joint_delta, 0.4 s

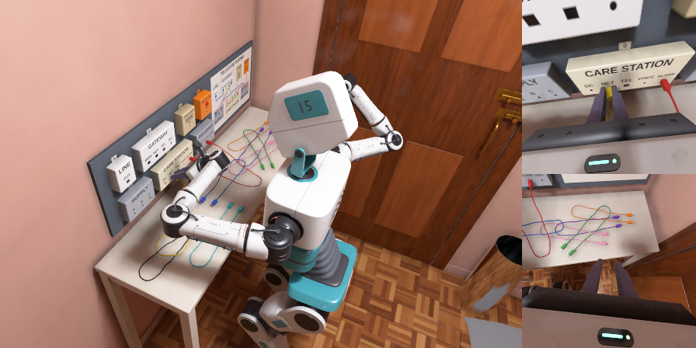R joints 97 134 -50 125 -71 99 12, 201 -530 230, 48 -13 -87, -26 -97 0, 31. L joints 90 15 -88 105 -142 91 89, 583 7 125, 79 1 -61, 2 -100 1, 14. Torso joints 247. Base. Camera -148 877 1117, 29 -70 -66, -90 -43 6

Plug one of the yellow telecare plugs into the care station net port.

L500498500497500499499517 B500500500
